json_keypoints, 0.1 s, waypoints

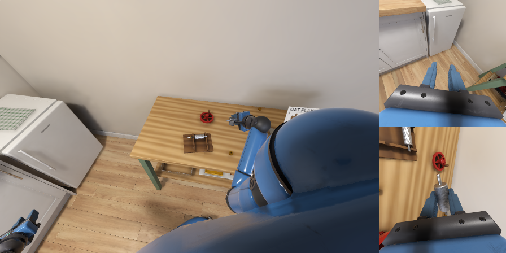R 462 -535 240, 74 -18 -65, 64 -11 76, 29. L 480 488 185, 80 18 -58, 22 -97 0, 30. Base. Camera 97 -37 864, 55 -30 -78, -48 -88 0
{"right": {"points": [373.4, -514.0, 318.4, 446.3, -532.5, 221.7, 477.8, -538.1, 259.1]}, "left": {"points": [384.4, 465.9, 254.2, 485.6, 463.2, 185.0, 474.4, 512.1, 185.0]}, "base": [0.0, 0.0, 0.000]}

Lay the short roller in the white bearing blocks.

{"right": {"points": [373.5, -513.0, 318.9, 448.8, -531.2, 225.0, 475.2, -536.3, 256.2]}, "left": {"points": [383.9, 466.1, 254.6, 485.2, 463.0, 185.5, 474.3, 512.0, 185.6]}, "base": [-1.1, -11.6, -0.017]}
